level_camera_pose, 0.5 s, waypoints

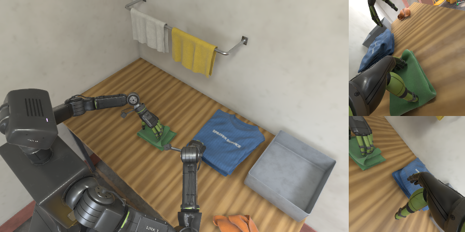R 81 984 582, 0 100 3, 34 -3 94, 96, tips 15 -12 123, 21 106 124, 4 106 125, -13 107 122, -27 102 103. L -135 1095 804, 5 100 -5, -80 7 59, 93, tips 15 9 124, 21 -99 125, 4 -99 125, -13 -100 122, -27 -97 106. Base. Camera 1924, 0 76 65, 100 0 0
R520746396500600503534497594096t500500500i500500500m500500500r500500500l500500500 L466774451505600495420507559093t500500500i500500500m500500500r500500500l500500500 B500500500

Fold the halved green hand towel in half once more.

R520746396500600503534497594095t500500499i499500500m500499501l500502499 L467774450505600495420507559095t501503499i500496500m500493501r500494500l499494497 B500501500
